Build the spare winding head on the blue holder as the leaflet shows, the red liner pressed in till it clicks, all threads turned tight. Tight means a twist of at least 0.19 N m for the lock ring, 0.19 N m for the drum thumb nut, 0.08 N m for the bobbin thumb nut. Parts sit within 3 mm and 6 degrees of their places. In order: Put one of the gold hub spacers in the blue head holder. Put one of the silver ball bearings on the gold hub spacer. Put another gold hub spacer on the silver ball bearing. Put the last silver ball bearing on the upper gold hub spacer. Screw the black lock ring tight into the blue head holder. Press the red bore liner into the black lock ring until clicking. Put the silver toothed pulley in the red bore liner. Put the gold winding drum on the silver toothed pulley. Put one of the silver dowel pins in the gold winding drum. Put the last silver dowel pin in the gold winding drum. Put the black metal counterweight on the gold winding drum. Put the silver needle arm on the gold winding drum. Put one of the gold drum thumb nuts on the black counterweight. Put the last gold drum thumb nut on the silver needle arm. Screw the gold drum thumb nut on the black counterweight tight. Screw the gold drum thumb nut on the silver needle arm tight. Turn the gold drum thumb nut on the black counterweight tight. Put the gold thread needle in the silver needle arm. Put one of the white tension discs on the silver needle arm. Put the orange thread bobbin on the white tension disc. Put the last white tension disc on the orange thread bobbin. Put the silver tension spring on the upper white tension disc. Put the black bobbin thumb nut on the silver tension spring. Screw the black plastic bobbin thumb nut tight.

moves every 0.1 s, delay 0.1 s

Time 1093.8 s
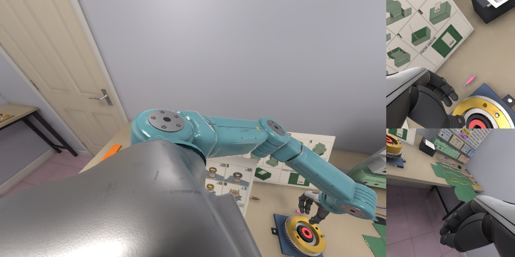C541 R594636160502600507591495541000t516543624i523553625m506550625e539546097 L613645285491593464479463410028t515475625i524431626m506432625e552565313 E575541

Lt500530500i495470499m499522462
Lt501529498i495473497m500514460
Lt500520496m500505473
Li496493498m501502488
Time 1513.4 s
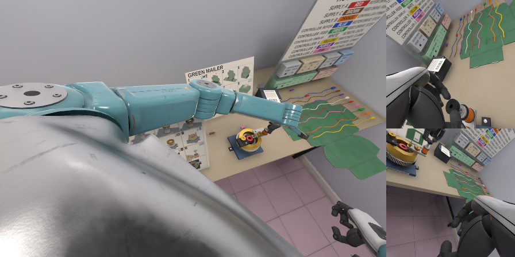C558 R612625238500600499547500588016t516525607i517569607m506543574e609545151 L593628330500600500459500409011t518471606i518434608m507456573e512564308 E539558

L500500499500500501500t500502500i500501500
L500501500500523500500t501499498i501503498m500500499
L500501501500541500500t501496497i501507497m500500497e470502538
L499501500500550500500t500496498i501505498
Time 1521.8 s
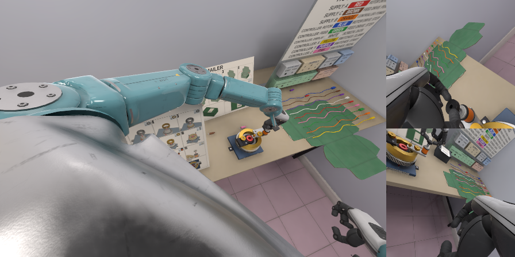C558 R612625238500600500547500588016t516525607i517569607m506543574e609545151 L593628330499600501407499462010t518470606i518435608m507456570e501561323 E539558

L500500500500444499500t500504500i499497500
L500499500501447500500t500496500i499500500m500500504
L501499499501457500500
L500499499501473500500t500496500i500501500
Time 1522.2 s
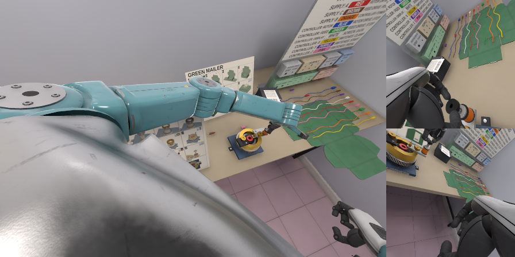C558 R612625238500600499547500588016t516525607i517569607m506543574e609544151 L593628330500600500458499409012t518472606i517432608m507456572e512563309 E539558

L500499500501498500500t500501500
L500500501501521500500t500500499i500503499m500500499e485499522
L500500501500540500500t500496498i501506498m500500497
L500500501500550500500t500492497i501509496
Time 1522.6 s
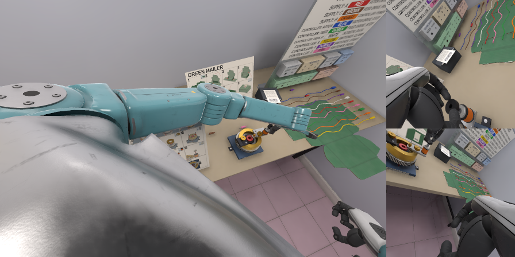C558 R612625238500600500547500588016t516525607i517569607m506543574e609545151 L593628330500600501452500412011t518471606i517434608m507456574e508563314 E539558

L500500501500551500500i501507497m500500497
L500501500500549500500i501508497m500500497e482490522
L500500501499541500500m500500497
L500500501499531500500t500494497i501507497
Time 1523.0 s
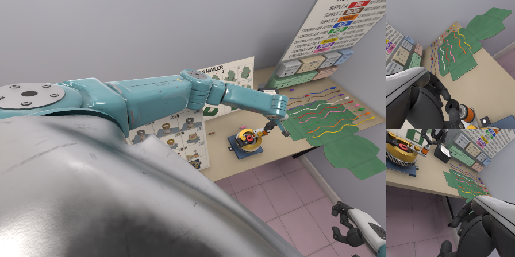C558 R612625238500600500547500588016t516525607i517569607m506543574e609545151 L593628330500600501407500464010t518470606i517435607m507456570e500560324 E539558

L500500501500509499500t500498499i500503499m500500501
L500501500500486500500t500501500i500499500m500500502
L500501500500466500500t500501500i500498500
L500501500500454500500t500502500i500497500
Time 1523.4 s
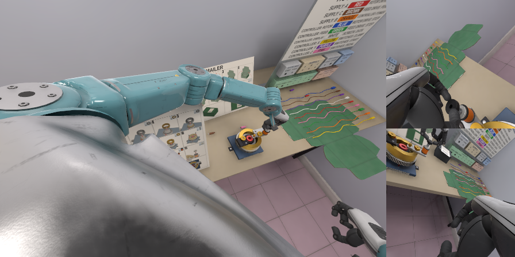C558 R612625238500600500547500588016t516525607i517569607m506543574e609545151 L593628330499600501406499466010t518470606i517434607m507456570e501561323 E539558

L500500500500447499500t500503500
L500499499500446499500t500499500i500502500m500500504
L501499498501454500500t500495500i500505500
L500500498501465501500t500495500
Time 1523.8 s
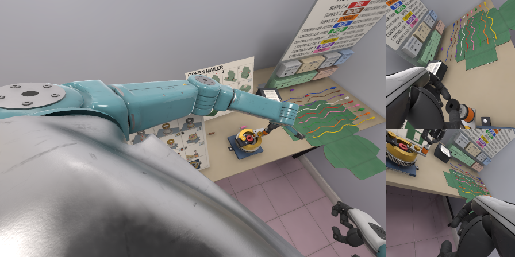C558 R612625238500600499547500588016t516525607i517569607m506543574e609545151 L593628330500600500453500412012t518472606i517433608m507456572e511563310 E539558

L500500499501488501500t500499500i501505500
L500500500500512500500t500499499i500502499
L500501500500534500500t500496498i501506497m500500497e475501535
L500501500500547500500t501492496i502508495
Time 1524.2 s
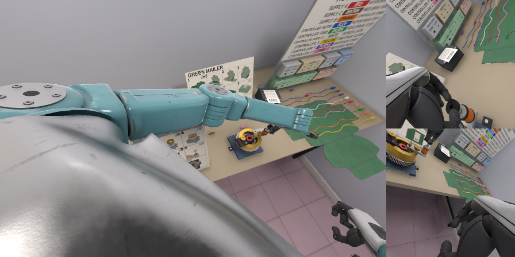C558 R612625238500600500547500588016t516525607i517569607m506543574e609545151 L593628330500600501458500409010t518471606i517435608m507456574e509563313 E539558

L500501500500551500500m500500497
L500501500499551500500t501491497i502509496m500500497e478492526
L500500500499545500500m500500497
L500500500500536500500m500500497
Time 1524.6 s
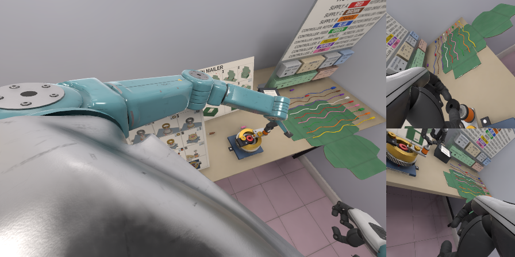C558 R612625238500600500547500588016t516525607i517569607m506543574e609545151 L593628330500600501409500459009t518470606i518435608m507456570e500560324 E539558

Lt500496498i500505498m500500499
L500501500499495500500t500500499i500501500m500500502
L500501500499472500500t500501500i500499500
L500501500500456500500t500502500i500498500
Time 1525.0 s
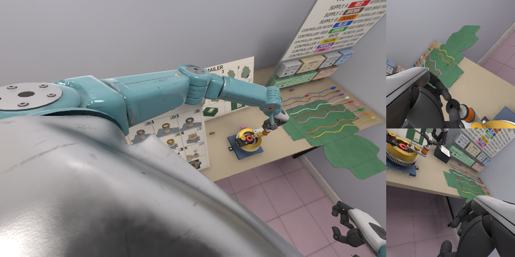C558 R612625238500600500547500588016t516525607i517569607m506543574e609545151 L593628330499600500404499471010t518470606i518435608m507456569e500560324 E539558

L500500500501447500500t500503500i500497500
L500499500501444499500t500504501i500497500
L500499499501450499500t500495500i499500500m500500504
L500499499501461500500t500495500
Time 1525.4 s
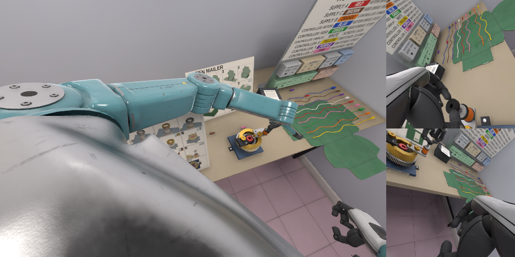C558 R612625238500600499547500588016t516525607i517569607m506543574e609545151 L593628330500600500448500414015t518474606i518432608m507456571e510563312 E539558

Li499500500
L500500500501505500500t500501499i500501499
L500500502501527500500t500498498i501504498m500500498
L500501502500544500500t500495497i501508497m500500497
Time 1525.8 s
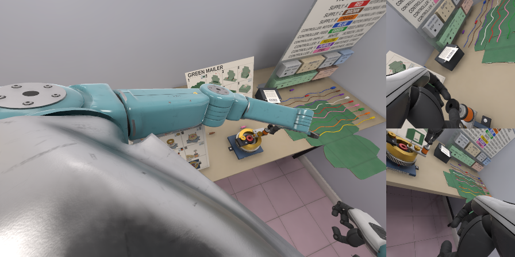C558 R612625238500600500547500588016t516525607i517569607m506543574e608545151 L593628330500600501461500408011t518470606i517433607m507456574e510563312 E539558

L500500501500551500500t500493497i501508497m500500497e469498536
L500500501500551500500t500492497m500500497
L500501501499547500500m500500497e485490519
L500500501499539500500i501508497m500500497
